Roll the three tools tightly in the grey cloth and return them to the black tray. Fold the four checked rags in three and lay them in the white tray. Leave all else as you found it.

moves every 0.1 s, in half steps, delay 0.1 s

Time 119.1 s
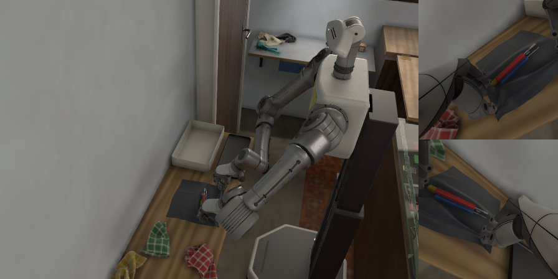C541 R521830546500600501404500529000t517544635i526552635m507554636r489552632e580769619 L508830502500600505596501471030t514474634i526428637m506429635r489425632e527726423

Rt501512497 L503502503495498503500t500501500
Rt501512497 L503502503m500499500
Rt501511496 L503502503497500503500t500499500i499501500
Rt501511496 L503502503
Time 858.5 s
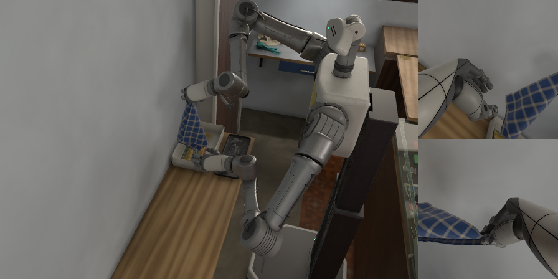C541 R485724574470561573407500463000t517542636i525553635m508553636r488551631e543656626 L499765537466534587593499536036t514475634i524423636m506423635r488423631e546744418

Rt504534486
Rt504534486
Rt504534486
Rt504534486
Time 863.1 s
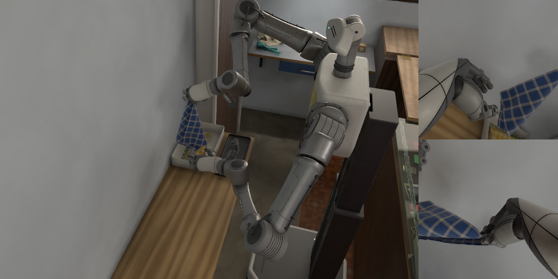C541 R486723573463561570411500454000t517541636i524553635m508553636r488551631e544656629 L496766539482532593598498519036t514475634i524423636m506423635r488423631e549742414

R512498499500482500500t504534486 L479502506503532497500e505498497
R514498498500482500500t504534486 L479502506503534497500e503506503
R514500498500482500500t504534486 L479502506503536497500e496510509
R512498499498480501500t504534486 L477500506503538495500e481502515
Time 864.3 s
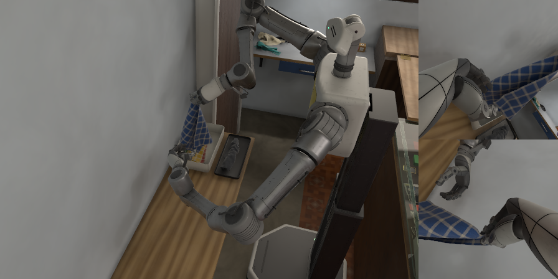C541 R491724570438561550437500422000t517541636i524553635m508552636r488551631e552656644 L483768543556524579583489445036t514475634i524423636m506423635r488423631e532733424

R510500499498488501500t504534486 L487500507499520498500
R508498500500492500500t504534486 L491498506499518498500
R506498500500494500500t504534486 L495498503498514499500
R504498501500494500500t504534486 L497498503498508499500
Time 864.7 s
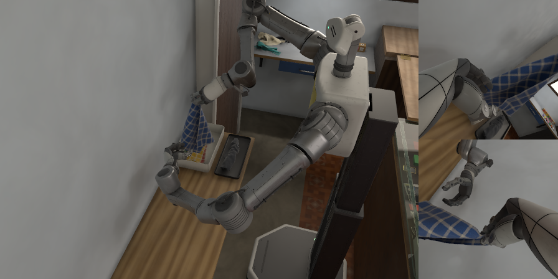C541 R492724569435561544444500417000t517541636i524553635m508552636r488551631e554657647 L481768544568523570573488433036t514475634i524423636m506423635r488423631e524731432

R504498501t504534486
R504498501t504534486
Rt504534486 L504498501501500502500
Rt504534486
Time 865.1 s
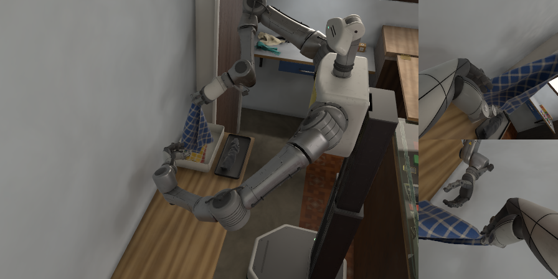C541 R492724569434561543445500416000t517541636i524553635m508552636r488551631e554657648 L480768544570523568571488431036t514475634i524423636m506423635r488423631e522730434

Rt504534486
Rt504534486
Rt504534486
R505498503t504534486
R505498505t504534486
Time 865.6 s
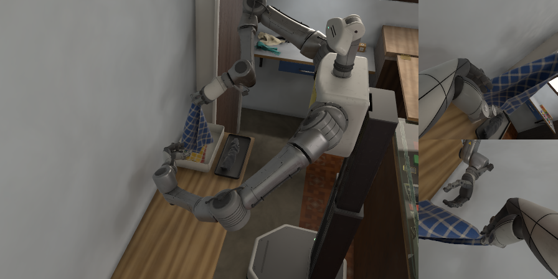C541 R492724569434561543445500416000t517541636i524553635m508552636r488551631e554657648 L480768544570523568571488431036t514475634i524423636m506423635r488423631e522730434

Rt504534486
Rt504534486
R502498501t504534486
Rt504534486
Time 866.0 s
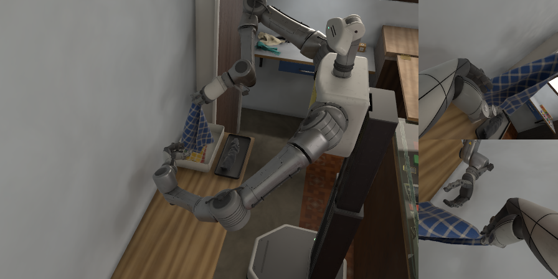C541 R492724569434561543445500416000t517541636i524553635m508552636r488551631e555657649 L480768544570523568571488431036t514475634i524423636m506423635r488423631e522730434

Rt504534486
Rt504534486
Rt504534486
Rt504534486
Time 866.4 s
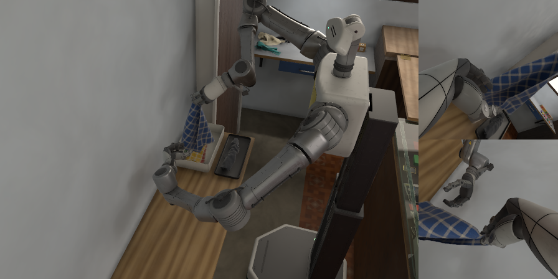C541 R492724569434561543445500416000t517541636i524553635m508552636r488551631e555657649 L480768544570523568571488431036t514475634i524423636m506423635r488423631e522730434

Rt504534486
Rt504534486
Rt504534486
Rt504534486
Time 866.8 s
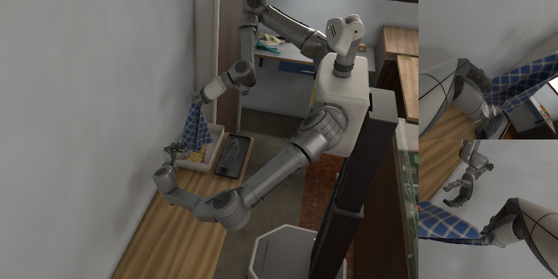C541 R492724569434561543445500416000t517541636i524553635m508552636r488551631e555657649 L480768544570523568571488431036t514475634i524423636m506423635r488423631e522730434

Rt504534486
Rt504534486
Rt504534486
Rt504534486
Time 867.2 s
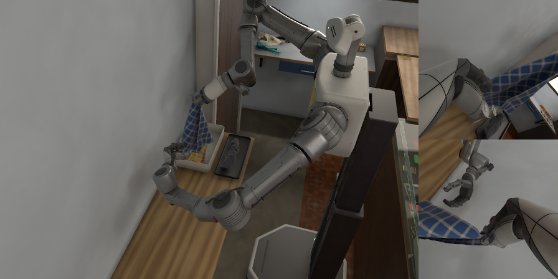C541 R492724569434561543445500416000t517541636i524553635m508552636r488551631e555657649 L480768544570523568571488431036t514475634i524423636m506423635r488423631e522730434

Rt504534486
Rt504534486
Rt504534486
Rt504534486
Rt504534486
Rt504534486 L513500509499498498500
Rt504534486 L526504522497494497500
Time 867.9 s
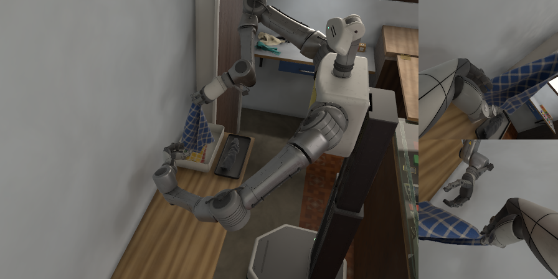C541 R492724569434561543445500416000t517541636i524553635m508552636r488551631e555657649 L480768544570523568571488431036t514475634i524423636m506423635r488423631e522730434

Rt504534486 L535508532497492497500
Rt504534486 L541510537497492497500
Rt504534486 L538510535499494498500
Rt504534486 L531508531
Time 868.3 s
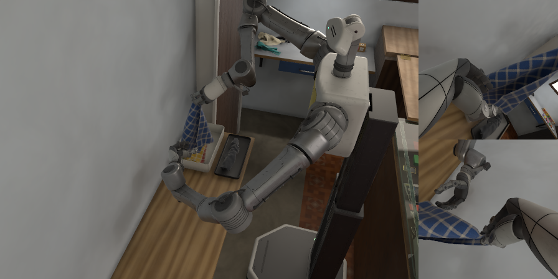C541 R492724569434561543445500416000t517541636i524553635m508552636r488551631e555657649 L487770550567522571574484435036t514475634i524423636m506423635r488423631e524732433

Rt504534486 L528506528
Rt504534486 L526506526
Rt504534486 L520504522
Rt504534486 L517502516
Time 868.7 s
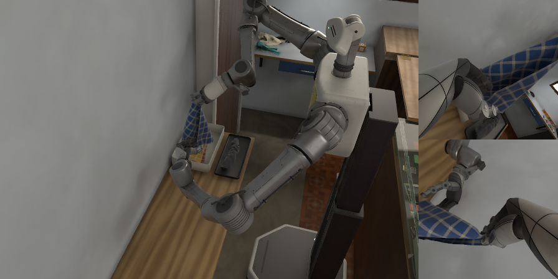C541 R492724569434561543445500416000t517541636i524553635m508552636r488551631e555657649 L493772556566522572575484436036t514475634i524423636m506423635r488423631e525735434

Rt504534486 L511500510
Rt504534486
Rt504534486
Rt504534486
Rt504534486
Rt504534486
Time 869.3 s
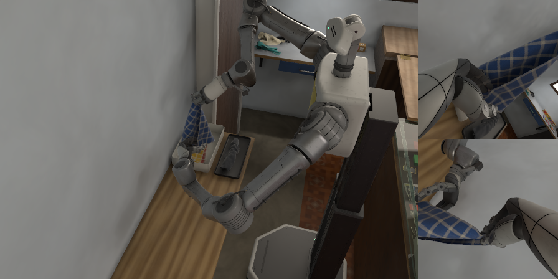C541 R492724569434561543445500416000t517541636i524553635m508552636r488551631e555657649 L494772558566522572575485436036t514475634i524423636m506423635r488423631e525736435

Rt504534486 Lt500497500i500504500m500503500r500503500
Rt504534486 Lt501496500i500506500m500505500r500505500
Rt504534486 Lt501496500i500506500m500505500
Rt504534486 Lt501496500i500506500m500505500r500504500
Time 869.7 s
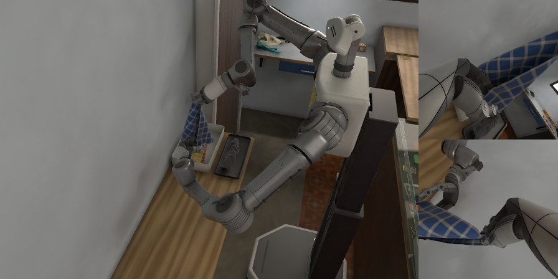C541 R492724569434561543445500416000t517541636i524553635m508552636r488551631e555657649 L494772558566522572575485436031t515473634i524426636m506426635r488426631e525736435

Rt504534486 Li500506500m500505500r500504500
Rt504534486 Lt500497501i500506500m500505500r500504500
Rt504534486 Lt500497501i500506500m500505500r500504500
Rt504534486 Lt501496500i500506500m500505500r500505500
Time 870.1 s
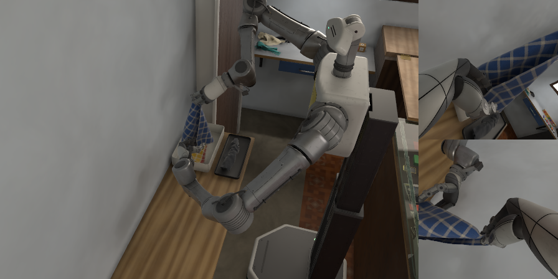C541 R492724569434561543445500416000t517541636i524553635m508552636r488551631e555657649 L494772558566522572575485436020t515469634i524434636m506432635r488431631e525736435

Rt504534486 Lt501494500i500506500m500505500r500505500
Rt504534486 Lt501494500i500507500m500505500r500505500
Rt504534486 Lt501495500m500505500r500505500
Rt504534486 Lt501494500i500504499m500505500r500505500
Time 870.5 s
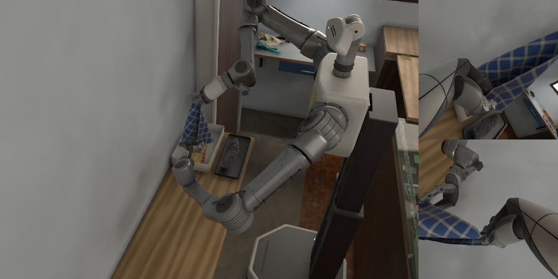C541 R492724569434561543445500416000t517541636i524553635m508552636r488551631e555657649 L494772558566522572575485436005t516462635i525443636m506439636r489438631e525736435

Rt504534486 Lt501495500i500504499m500506500r500505500
Rt504534486 Lt501495500i500504499m500506500r500505500
Rt504534486 Lt501493500m500506500r500505500
Rt504534486 Lt501492499r500505500
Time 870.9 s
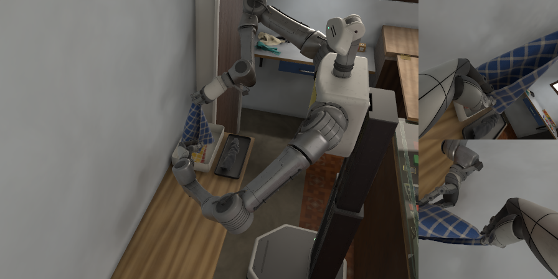C541 R492724569434561543445500416000t517541636i524553635m508552636r488551631e555657649 L494772558566522572575485436000t517459635i525445636m507445636r489443631e525736435

Rt504534486 Lt502487496i498507497m500505497
Rt504534486 Lt503477491i497513495m499509495
Rt504534486 Lt504468486i495518492m499511494r500501500
Rt504534486 Lt504469486
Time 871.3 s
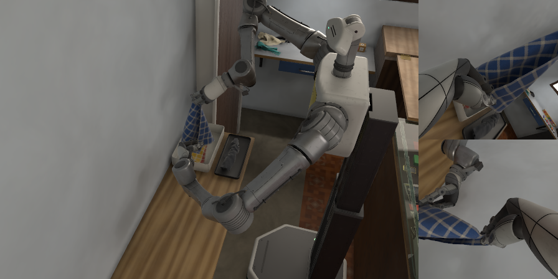C541 R492724569434561543445500416000t517541636i524553635m508552636r488551631e555657649 L494772558566522572575485436000t517458636i527446636m507446637r489448631e525736435

Rt504534486 Lt504469487
Rt504534486 Lt504469487
Rt504534486 Lt504469487
Rt504534486 Lt504469487
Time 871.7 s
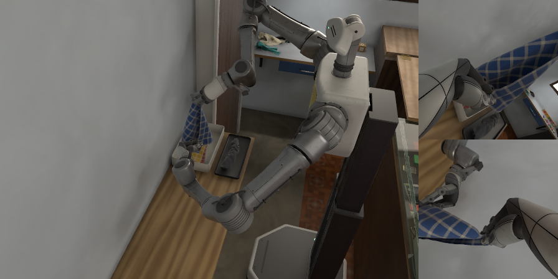C541 R492724569434561543445500416000t517541636i524553635m508552636r488551631e555657649 L494772558566522572575485436000t517457636i526446636m508446637r489449631e525736435

Rt504534486 Lt504469487
Rt504534486 Lt504469487
R502498501500502500500t504534486 L504498501498500501500t504469486
R502498506497506497500t504534486 L505496497495498503500t504469486
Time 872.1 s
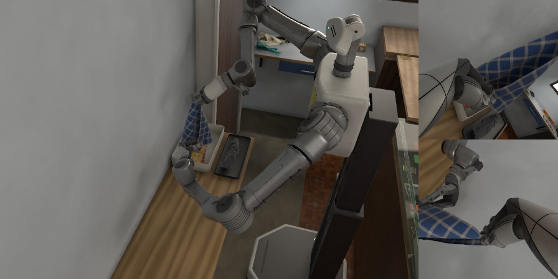C541 R492724569434561543445500416000t517541636i524553635m508552636r488551631e555657649 L494772558566522572575484436000t517457636i526446636m508446637r489449631e525736435

R499500511494510491500t504534486 L506492492492494508500t504469487
R496502518490518486500t504534486 L509488487485492512500t504470487e488456478
R494502522485524483500t504534486 L510486485479492516500t504470487e477430477
R493502527483524484500t504534486 L508484483477492516500t504469487e474420480
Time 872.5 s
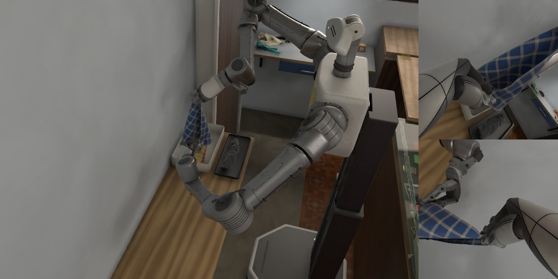C541 R491725572444569546436500423000t517541636i524553635m508552636r488551631e555656648 L495771556561533572579484441000t517457636i526446636m508446637r489449631e524730431

R494506531483524484500t504534486 L507484486477490516500t504469487e472418489
R496508532483526484500t504534486 L506484490477490516500t504470487
R497508534481526484500t504534486 L506482492477492516500t504469486
R497510536480526487500t504534486e513504517 L505480495475492517500t504469487
